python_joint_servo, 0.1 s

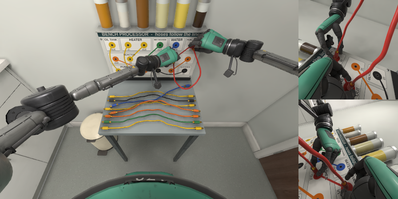R joints 73 55 -82 72 -3 35 43, 655 -209 250, 72 38 -59, 4 82 57, 12, tips 14 27 124, 17 65 126, 7 44 67, -10 42 59, -21 40 53. L joints 62 11 -74 59 -44 6 70, 654 -127 170, 68 -36 -64, -10 82 -57, 11, tips 13 -28 125, 15 -64 125, 7 -44 66, -10 -41 59, -22 -40 53. Torso joints 312. Base. Head 0 50. Camera 103 0 579, 60 0 -80, 0 -100 0
right.servo_j([1.271, 0.958, -1.439, 1.264, -0.058, 0.617, 0.752])
right.gripper.move(0.012)
right.move_thumb(0.014, 0.027, 0.124)
right.move_index(0.017, 0.065, 0.126)
right.move_middle(0.007, 0.044, 0.067)
right.move_ring(-0.010, 0.042, 0.059)
right.move_little(-0.021, 0.040, 0.053)
left.servo_j([1.079, 0.195, -1.295, 1.037, -0.770, 0.104, 1.228])
left.gripper.move(0.011)
left.move_thumb(0.013, -0.028, 0.125)
left.move_index(0.015, -0.064, 0.125)
left.move_middle(0.007, -0.044, 0.066)
left.move_ring(-0.010, -0.041, 0.059)
left.move_little(-0.022, -0.040, 0.053)
torso.move(0.312)
base.move(0.000, 0.000, 0.000)
head.move(0.002, 0.873)

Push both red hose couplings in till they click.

right.servo_j([1.269, 0.961, -1.439, 1.268, -0.057, 0.617, 0.751])
right.gripper.move(0.011)
right.move_thumb(0.015, 0.029, 0.124)
right.move_index(0.016, 0.065, 0.126)
right.move_middle(0.006, 0.044, 0.071)
right.move_ring(-0.010, 0.041, 0.063)
right.move_little(-0.022, 0.039, 0.057)
left.servo_j([1.079, 0.198, -1.299, 1.042, -0.769, 0.100, 1.229])
left.gripper.move(0.010)
left.move_thumb(0.014, -0.028, 0.125)
left.move_index(0.015, -0.064, 0.126)
left.move_middle(0.006, -0.043, 0.072)
left.move_ring(-0.010, -0.041, 0.063)
left.move_little(-0.021, -0.040, 0.057)
